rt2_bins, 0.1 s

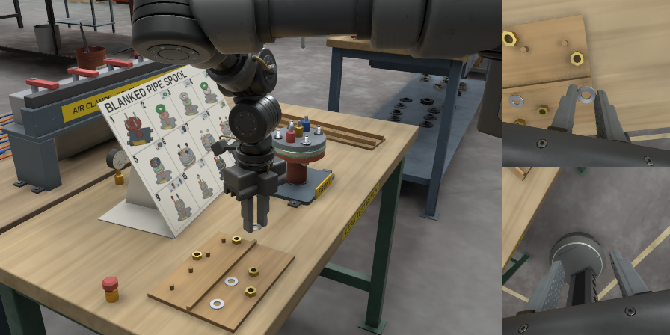R 425 -328 318, 0 0 -100, -27 -96 0, 57. L 425 345 61, 0 0 -100, 6 -100 1, 23. Base. Camera -201 807 541, 73 -53 -42, -59 -81 0

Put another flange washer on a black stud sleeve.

0 128 128 128 128 128 128 122 143 119 134 128 128 128 213 128 128 128
